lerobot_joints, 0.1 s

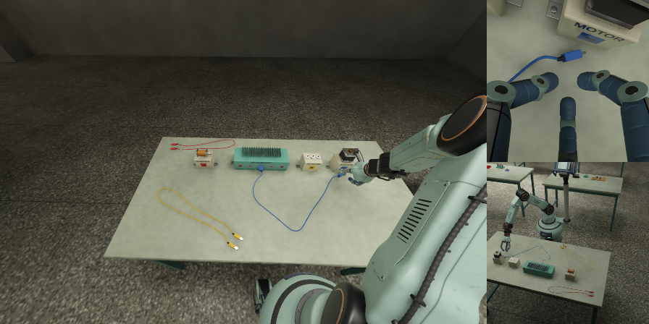R joints 35 38 109 73 16 -1, 495 -293 85, 46 -6 -89, -22 -97 -5, 24, tips 0 -20 146, 17 10 146, -17 10 147. Torso joints 309. Base. Camera 45 211 736, 62 1 -78, 1 -100 0
{"j1.pos": 35.3, "j2.pos": 37.7, "j3.pos": 108.5, "j4.pos": 73.4, "j5.pos": 16.0, "j6.pos": -0.6, "grip.pos": 17, "thumb_x.pos": 0.0, "thumb_y.pos": -19.7, "thumb_z.pos": 146.4, "index_x.pos": 17.1, "index_y.pos": 9.8, "index_z.pos": 146.3, "middle_x.pos": -17.2, "middle_y.pos": 9.9, "middle_z.pos": 147.0, "t1.pos": 309.0, "forward.pos": 0.0, "left.pos": 0.0, "turn_left.pos": 0.0}

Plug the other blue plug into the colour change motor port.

{"j1.pos": 30.1, "j2.pos": 37.2, "j3.pos": 110.3, "j4.pos": 72.5, "j5.pos": 3.9, "j6.pos": 5.1, "grip.pos": 17, "thumb_x.pos": 0.0, "thumb_y.pos": -19.9, "thumb_z.pos": 146.5, "index_x.pos": 17.5, "index_y.pos": 9.9, "index_z.pos": 146.4, "middle_x.pos": -16.7, "middle_y.pos": 9.6, "middle_z.pos": 146.5, "t1.pos": 309.0, "forward.pos": 0.3, "left.pos": 0.0, "turn_left.pos": 0.0}
